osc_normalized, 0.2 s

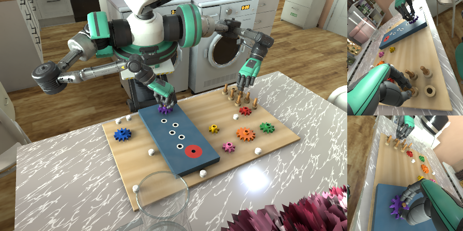R 410 6 843, 0 -1 -100, 34 94 -1, 14, tips 15 32 124, 23 61 125, 6 61 125, -10 43 56, -22 42 51. L 363 385 832, 0 0 -100, -58 81 0, 3, tips 15 -37 124, 24 -53 126, 6 -56 125, -10 -40 64, -21 -39 58. Base. Camera 1172 -166 1447, -74 20 -65, 27 96 0

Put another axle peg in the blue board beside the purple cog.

[0.000, 0.000, 0.000, 0.000, 0.000, 0.000, 1.00, 0.000, 0.000, 0.000, 0.006, 0.003, 0.002, 0.000, 0.000, 0.000, 0.000, 0.000, 0.000, 0.000, 0.000, 0.000, 0.000, 0.000, 0.000, 0.000, 0.000, 0.000, 1.00, 0.000, 0.000, 0.000, 0.002, 0.015, -0.003, -0.005, 0.010, -0.004, 0.000, 0.000, -0.011, 0.005, -0.004, -0.012, 0.000, 0.000, 0.000]
